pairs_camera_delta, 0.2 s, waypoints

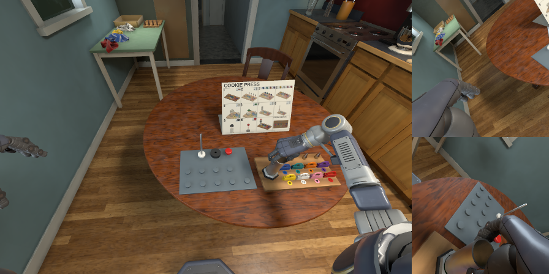R 313 100 696, -3 56 83, -100 4 -7, 40, tips 15 19 124, 24 74 125, 6 74 125, -10 43 56, -22 41 51. L -391 81 348, 0 68 73, 8 73 -68, 96, tips 15 12 123, 21 -106 124, 4 -106 125, -13 -107 122, -28 -104 102. Base. Camera 1472, 0 -68 -73

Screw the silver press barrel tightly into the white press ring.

R: position x=+1 y=+2 z=-1 rotation rx=-0.4 ry=+0.0 rz=+0.0 grip=-14 thumb thumb_x=+3 thumb_y=+28 thumb_z=-8 index index_x=-2 index_y=-15 index_z=-3 middle middle_x=+0 middle_y=-15 middle_z=-4 ring ring_x=+0 ring_y=+0 ring_z=+0 little little_x=+1 little_y=-1 little_z=+1 | L: position x=+0 y=+0 z=+0 rotation rx=-0.1 ry=+0.1 rz=+0.1 | base forward=+0 left=+1 turn_left=+0.0
